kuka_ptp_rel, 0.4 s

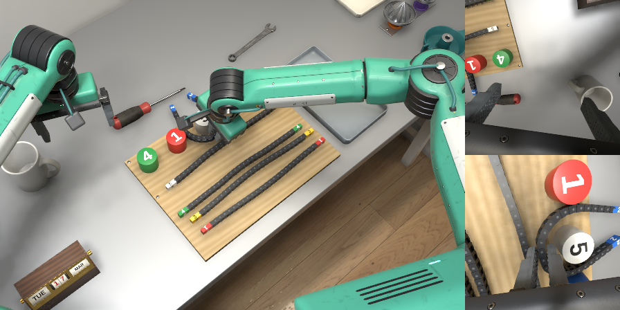R joints 94 14 -103 85 -95 71 -39, 649 20 48, 19 7 -98, 91 37 20, 14. L joints 107 47 -94 89 101 -98 43, 633 294 226, 0 0 -100, 0 100 0, 110. Torso joints 540. Camera 58 186 1045, 46 -16 -87, -31 -95 1

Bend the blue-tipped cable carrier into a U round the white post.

R: PTP_REL {A1 6.08, A2 2.47, A3 3.90, A4 7.24, A5 4.23, A6 5.67, A7 3.72}
R: GRIP(78.2)
L: PTP_REL {A1 -0.01, A2 -0.01, A3 0.00, A4 -0.05, A5 0.00, A6 0.00, A7 -0.04}
